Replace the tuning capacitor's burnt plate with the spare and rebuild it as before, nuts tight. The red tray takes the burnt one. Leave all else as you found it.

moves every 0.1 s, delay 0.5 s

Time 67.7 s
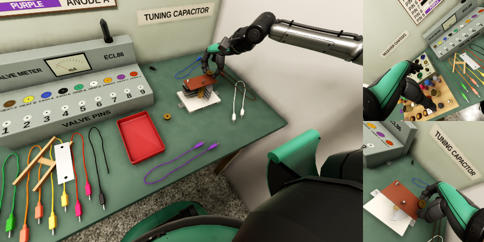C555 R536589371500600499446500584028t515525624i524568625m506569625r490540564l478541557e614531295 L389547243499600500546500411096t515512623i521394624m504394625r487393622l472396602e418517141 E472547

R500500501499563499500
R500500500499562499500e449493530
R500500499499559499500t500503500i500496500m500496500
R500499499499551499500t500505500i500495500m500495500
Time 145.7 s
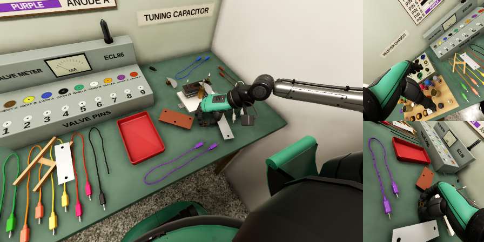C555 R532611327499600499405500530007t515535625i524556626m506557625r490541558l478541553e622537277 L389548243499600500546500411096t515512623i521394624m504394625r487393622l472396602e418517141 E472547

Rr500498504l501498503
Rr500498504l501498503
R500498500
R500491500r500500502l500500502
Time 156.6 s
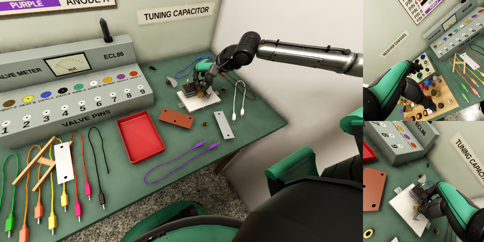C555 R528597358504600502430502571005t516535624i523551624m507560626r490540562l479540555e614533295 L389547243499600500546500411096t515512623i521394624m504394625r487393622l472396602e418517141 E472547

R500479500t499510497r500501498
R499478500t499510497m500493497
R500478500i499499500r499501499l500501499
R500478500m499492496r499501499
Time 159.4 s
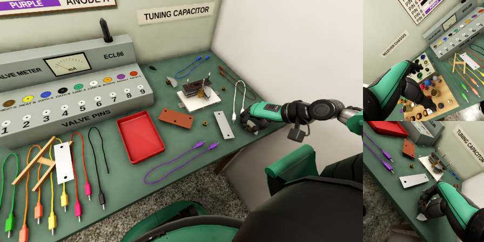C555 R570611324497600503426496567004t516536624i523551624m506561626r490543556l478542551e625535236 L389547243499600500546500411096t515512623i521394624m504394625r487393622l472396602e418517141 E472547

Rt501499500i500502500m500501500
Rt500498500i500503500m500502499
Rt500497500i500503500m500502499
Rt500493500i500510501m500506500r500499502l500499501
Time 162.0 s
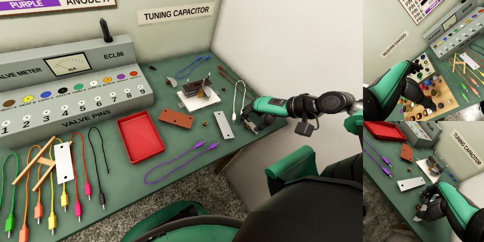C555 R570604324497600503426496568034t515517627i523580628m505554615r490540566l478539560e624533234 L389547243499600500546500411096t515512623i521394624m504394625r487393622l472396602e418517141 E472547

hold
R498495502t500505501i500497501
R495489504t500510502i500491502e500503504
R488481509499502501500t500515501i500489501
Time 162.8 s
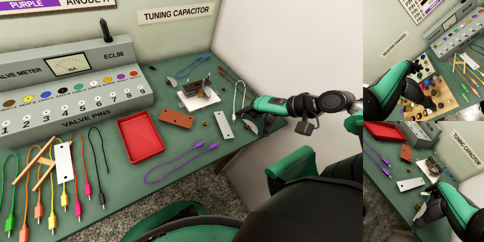C555 R570603324497600503426496567069t515489623i515604624m506544575r490540566l478539560e624533235 L389547243499600500546500411096t515512623i521394624m504394625r487393622l472396602e418517141 E472547

R461474531497508502500t500504493i500497492e500500555
R460478531498508502500t500509486i500497495e495499557
R460481532498508502500t500511484
R459486533498509502500t500508490i500499499
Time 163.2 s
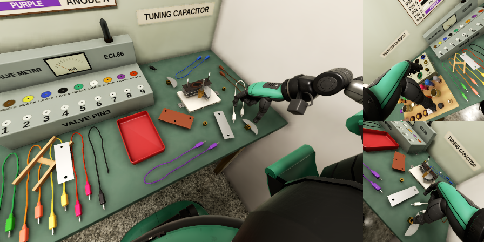C555 R561594331496600501430497571045t515504626i515586622m506544575r490540566l478539560e626533242 L389547243499600500546500411096t515512623i521394624m504394625r487393622l472396602e418517141 E472547

R458491533497509503500t500501501i501496499m500500498r500500499l501500499
R458501533497508503500t500498500i500499500m500500499r500500501l501500500
R461511531498508502500t499498500r500500501
R468526526499507502500t500503497i500497499m500500499r500500499l500500499
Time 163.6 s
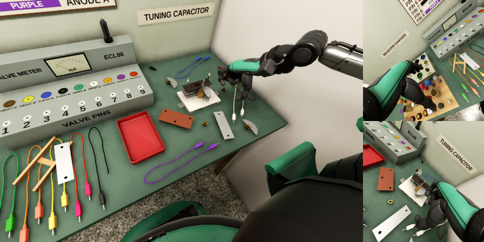C555 R546584343494600497438498578034t516511616i516578609m506544575r490540566l478539560e626533264 L389547243499600500546500411096t515512623i521394624m504394625r487393622l472396602e418517141 E472547

R476537519499505502500t501503496i500501500m500500501r500500499l499500500
R486540511500503501500t500501500i500499500m500499500l500500499
R494536505t501501498i500502500m500500501r500500501l500500501
R499528501t500500499i500501500
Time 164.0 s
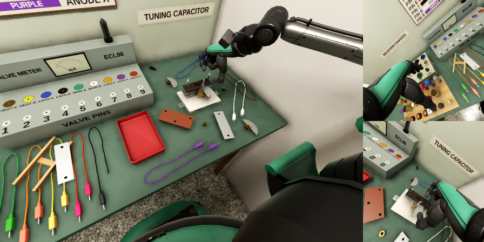C555 R529582356490599493447501585030t516515611i516575607m506544574r490540566l479539559e618532287 L389547243499600500546500411096t515512623i521394624m504394625r487393622l472396602e418517141 E472547

R501519500
R501510500
R501506500
hold
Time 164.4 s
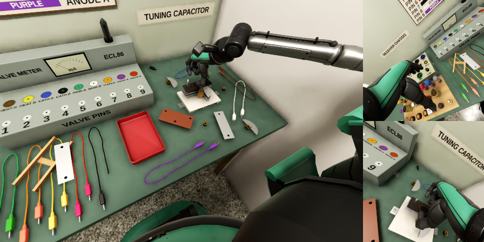C555 R519595363488599493453501588027t516517608i516575607m506543574r490540565l478539559e610533300 L389547243499600500546500411096t515512623i521394624m504394625r487393622l472396602e418517141 E472547

hold
hold
Rt500503500i500498500
Rt500505500i500495501
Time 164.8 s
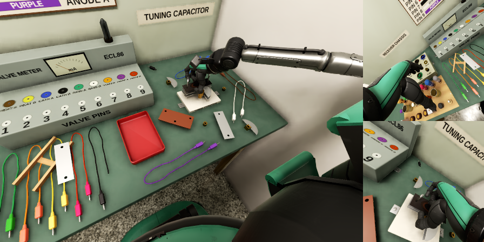C555 R519602363488599493453501588027t516517607i516576607m506544574r490540566l478539560e608534302 L389547243499600500546500411096t515512623i521394624m504394625r487393622l472396602e418517141 E472547

R500500499t501505500
Ri501495500
Ri501495500
Rt499498500i500498499
Rt499501499i500497498m500500498r500500498l501500498
Rt500502499m500500497r500500497l501500497
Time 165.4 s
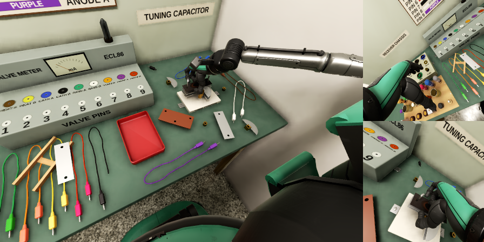C555 R519603363488599493453501588024t516519607i516574608m506544574r490540566l478539560e608534302 L389547243499600500546500411096t515512623i521394624m504394625r487393622l472396602e418517141 E472547

Rt501504499i501495499m500500497
Rm500500497r500500497l500500497
Rm500500497r500500497
Rm500500497l500501498
Rm500500497r500501498l500501498
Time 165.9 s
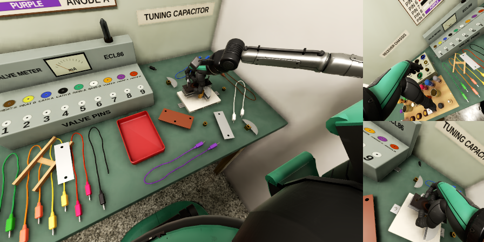C555 R519603363488599493453501588021t516521607i517570608m506544574r490540566l479539560e608534302 L389547243499600500546500411096t515512623i521394624m504394625r487393622l472396602e418517141 E472547

R500499501
R500495501
R500490501
R500486500
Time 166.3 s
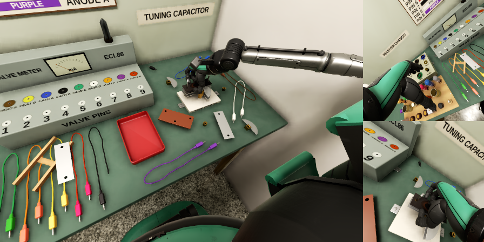C555 R519603363488599493453500588019t517522607i517569607m506544570r490540562l479539556e608534302 L389547243499600500546500411096t515512623i521394624m504394625r487393622l472396602e418517141 E472547

R500484500
R500484500m500500499r500501499l500501499
R500485500
R500486500
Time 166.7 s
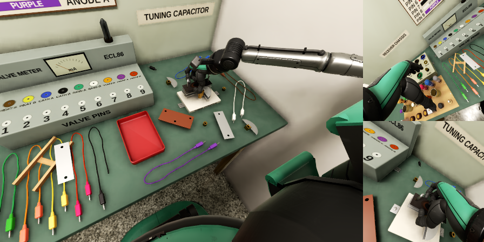C555 R519602363488599493453501588019t517522607i517570608m506544567r490541560l479540554e608534302 L389547243499600500546500411096t515512623i521394624m504394625r487393622l472396602e418517141 E472547

R500486500
R500486500
R500485500
R500485500
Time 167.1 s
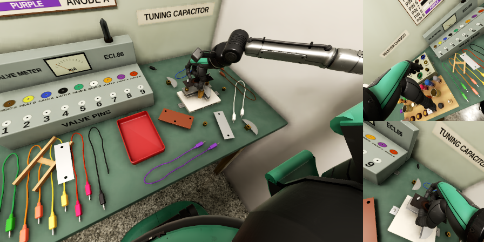C555 R519596363488599493453500588019t517522607i517569608m506544567r490541560l478540554e609533301 L389547243499600500546500411096t515512623i521394624m504394625r487393622l472396602e418517141 E472547

R499487498500498501500
R495488493500495501500
R490491487501490501500
R486494481502486502500
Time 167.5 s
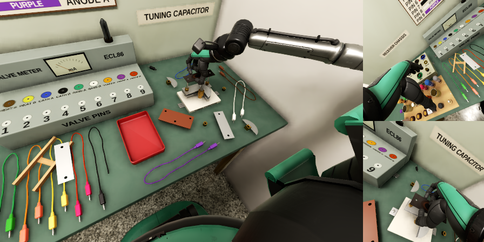C555 R520591363488599493453501588019t517522607i517570608m506544566r490542559l478541553e610533300 L389547243499600500546500411096t515512623i521394624m504394625r487393622l472396602e418517141 E472547

R483498477502483503500
R482501475501482503500
R481503475501481503500
R481504476501481503500
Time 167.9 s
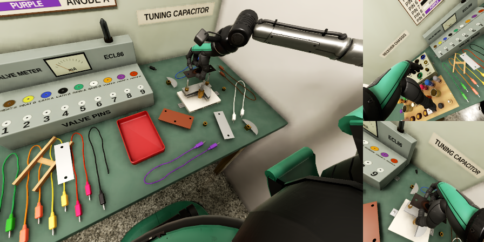C555 R519586362488599493451500587019t517522607i517570608m506544566r490542559l478541553e610532299 L389547243499600500546500411096t515512623i521394624m504394625r487393622l472396602e418517141 E472547

R481504476501481503500
R481504475501481504500t499502499
R482505475501481504500e497499505
R482506476501481504500e494498507
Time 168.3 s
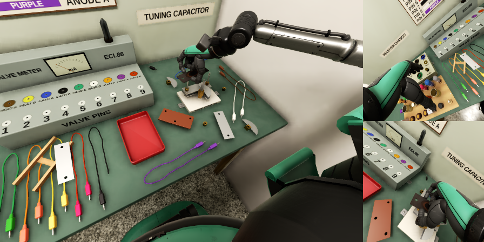C555 R513584353486599492433496574019t517522607i517570608m506544566r490542559l478541553e611532299 L389547243499600500546500411096t515512623i521394624m504394625r487393622l472396602e418517141 E472547

R482506476500481503500
R481508475500481503500
R481508476500481503500
R481508476500481504500
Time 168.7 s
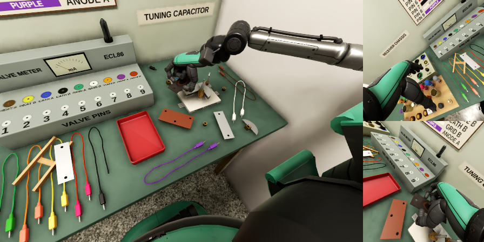C555 R505586343484598490416492554019t517522607i517570608m506544566r490542559l478541553e610533300 L389547243499600500546500411096t515512623i521394624m504394625r487393622l472396602e418517141 E472547

R482508476499481504500
R482509475499481504500
R481509476499482503500
R481510476499482503500
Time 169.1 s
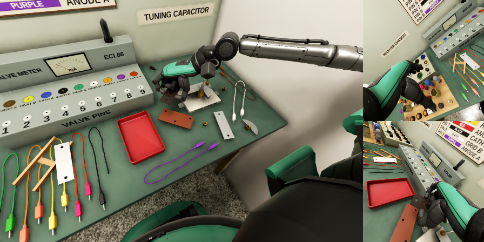C555 R498589333483598486405487529019t517522607i517570608m506544566r490542559l478541553e607533303 L389547243499600500546500411096t515512623i521394624m504394625r487393622l472396602e418517141 E472547

R481511476499481503500
R481512476498481503500
R481513476498482503500e474510515
R482514477498482503500
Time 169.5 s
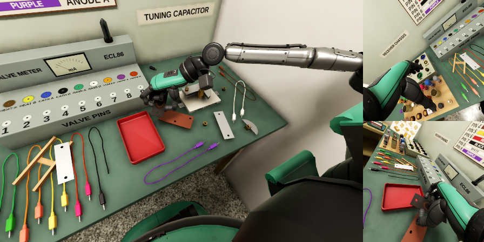C555 R490592323482596481402482504019t517522607i517570608m506544566r490542559l478541553e602535308 L389547243499600500546500411096t515512623i521394624m504394625r487393622l472396602e418517141 E472547

R484515480499484503500
R488515484499488502500
R492512489499492501500
R496509494
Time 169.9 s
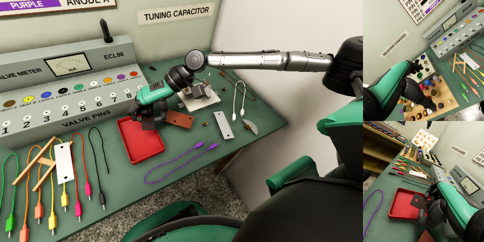C555 R483596313484595475405478478019t517522607i517570608m506544566r490542559l478541553e593539314 L389547243499600500546500411096t515512623i521394624m504394625r487393622l472396602e418517141 E472547

R498506497500498500500
hold
hold
R500500500
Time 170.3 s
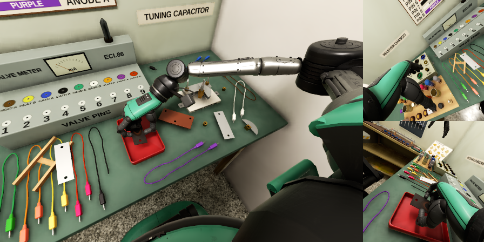C555 R476602304486594469413474459019t517522607i517570608m506544566r490542559l478541553e583544319 L389547243499600500546500411096t515512623i521394624m504394625r487393622l472396602e418517141 E472547

hold
hold
hold
R500503501
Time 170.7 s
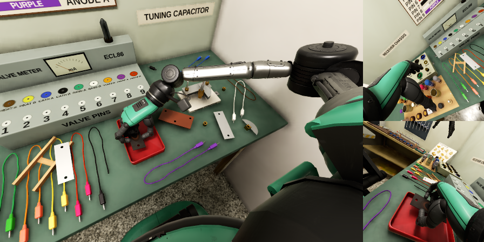C555 R475605303488594468415474455019t517522607i517570608m506544566r490542559l478541553e581546320 L389547243499600500546500411096t515512623i521394624m504394625r487393622l472396602e418517141 E472547

R500507501499500501500
R501511501
R501512500499499501500
R501510501
R500507500
R500504500
hold
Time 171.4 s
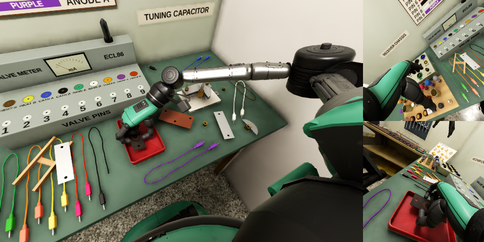C555 R475607303487594467415473455019t517522607i517570608m506544566r490542559l478541553e580547320 L389547243499600500546500411096t515512623i521394624m504394625r487393622l472396602e418517141 E472547

hold
hold
Rt499501499i500497499
R500500500t500500499i500499500
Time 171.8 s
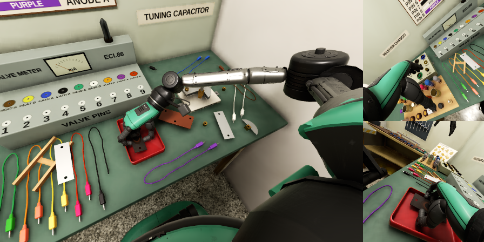C555 R475611303487593467415472455019t517522607i517570608m506544566r490542559l478541553e580549319 L389547243499600500546500411096t515512623i521394624m504394625r487393622l472396602e418517141 E472547

Rt500499500i500501500
R500499500t500498500i500502500
Rt500497501i500503500
Rt500496500i500505500m500500501r500500501l500500501
Ri499505500m500500504r500498503
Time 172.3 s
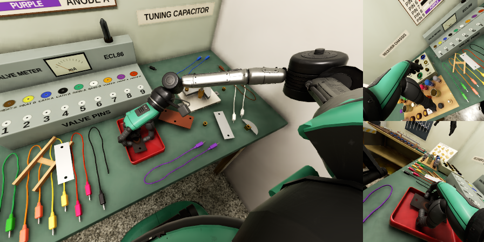C555 R475611303487593467415472455019t517522607i517570608m506544566r490542559l478541553e580549319 L389547243499600500546500411096t515512623i521394624m504394625r487393622l472396602e418517141 E472547

Ri499503499m500500506l500500503
Rm500500506r500498503l501498504
R500498500r500500502
R500495500m500500502r500500502l501499503
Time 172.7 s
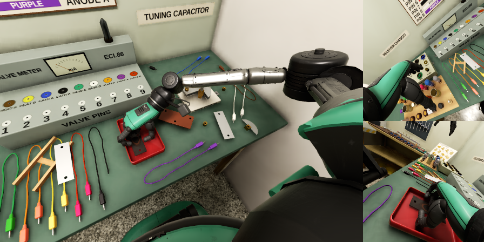C555 R475611303487593467415472455023t517520607i517572608m506544566r490542559l478541553e580549319 L389547243499600500546500411096t515512623i521394624m504394625r487393622l472396602e418517141 E472547

R500489500m500500501r500500502l500500502
R500484500e503491501
R496481498r500500502e500490503
R489482494501501500500e493490505
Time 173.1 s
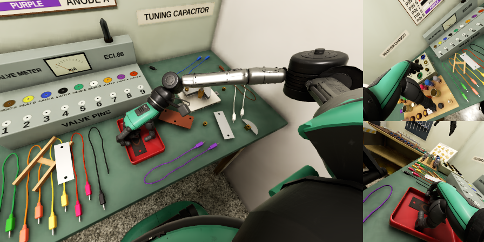C555 R475611303487593467415472455027t517517607i516576607m506544572r490540563l479540557e580549319 L389547243499600500546500411096t515512623i521394624m504394625r487393622l472396602e418517141 E472547

R476486488503501500500
R463490483505501500500
R454497478507501499500
R450501477508502499500e450489512
